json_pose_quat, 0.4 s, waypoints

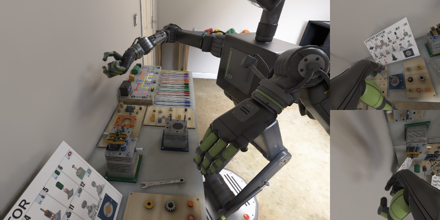R 613 -193 378, 90 27 35, 18 49 -85, 8, tips 17 31 107, 18 64 108, 6 43 74, -10 40 66, -22 39 60. L 405 343 339, 0 0 -100, -100 0 0, 96, tips 15 12 123, 21 -106 124, 4 -106 125, -13 -107 122, -28 -104 102. Base. Camera 629 574 652, -29 -77 -56, -94 34 2
{"right": {"position": [0.613, -0.193, 0.378], "rotation": [0.750, -0.375, 0.429, -0.336], "gripper": 0.008, "thumb": [0.017, 0.031, 0.107], "index": [0.018, 0.064, 0.108], "middle": [0.006, 0.043, 0.074], "ring": [-0.010, 0.040, 0.066], "little": [-0.022, 0.039, 0.060]}, "left": {"position": [0.405, 0.343, 0.339], "rotation": [0.002, 0.707, -0.707, 0.000], "gripper": 0.096, "thumb": [0.015, 0.012, 0.123], "index": [0.021, -0.106, 0.124], "middle": [0.004, -0.106, 0.125], "ring": [-0.013, -0.107, 0.122], "little": [-0.028, -0.104, 0.102]}, "base": [0.000, 0.000, 0.000]}

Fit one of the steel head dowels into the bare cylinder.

{"right": {"position": [0.563, -0.255, 0.265], "rotation": [0.566, -0.316, 0.715, -0.261], "thumb": [0.017, 0.030, 0.106], "index": [0.017, 0.063, 0.108], "middle": [0.006, 0.044, 0.074], "little": [-0.021, 0.039, 0.059]}, "left": {"position": [0.405, 0.344, 0.339]}, "base": [0.000, 0.000, 0.001]}
